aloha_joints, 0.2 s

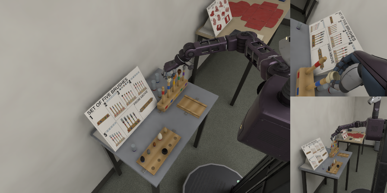R joints 69 59 -83 92 82 -40 -9, 551 -227 238, 7 -1 -100, 76 65 4, 19, tips 12 22 104, 20 53 105, 5 54 105, -9 36 47, -18 35 43. Torso joints 775. Base. Camera 182 496 1058, 39 -50 -77, -84 -54 -7
[1.209, 1.029, -1.446, 1.608, 1.423, -0.702, -0.160, 0.23, 0.012, 0.022, 0.104, 0.020, 0.053, 0.105, 0.005, 0.054, 0.105, -0.009, 0.036, 0.047, -0.018, 0.035, 0.043, 0.775, 0.000, 0.000, 0.000]

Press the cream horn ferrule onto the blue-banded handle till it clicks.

[1.209, 1.030, -1.446, 1.611, 1.421, -0.702, -0.157, 0.05, 0.014, 0.044, 0.097, 0.018, 0.044, 0.102, 0.005, 0.043, 0.100, -0.009, 0.036, 0.046, -0.018, 0.035, 0.043, 0.775, 0.000, 0.000, 0.000]
